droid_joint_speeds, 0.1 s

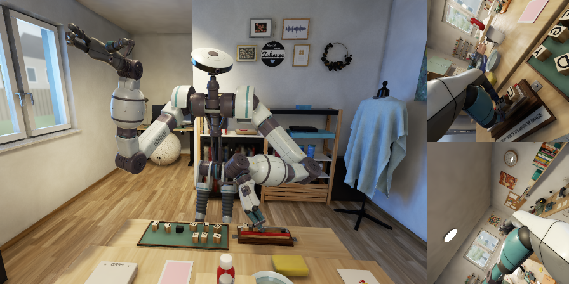R joints 65 16 -1 127 13 -75 101, 704 -222 710, 75 64 16, 63 -77 12, 119, tips 21 -14 152, 30 130 154, 6 130 155. L joints 36 44 -41 125 0 -105 42, 572 301 45, -4 48 -88, -98 -18 -5, 11, tips 22 -36 153, 23 -79 154, 9 -56 79. Torso joints 537. Base. Camera 1339 273 546, -95 -20 -22, -21 98 1

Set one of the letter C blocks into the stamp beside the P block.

[0.00, 0.00, 0.00, 0.00, 0.00, 0.00, 0.00, 0.00, 0.000, 0.000, 0.000, 0.000, 0.000, 0.000, 0.000, 0.000, 0.000, 0.05, -0.10, -0.05, -0.03, -0.05, -0.06, -0.02, 1.00, 0.000, 0.000, 0.000, 0.000, 0.000, 0.000, 0.000, 0.000, 0.000, 0.000, 0.000, 0.000, 0.00]
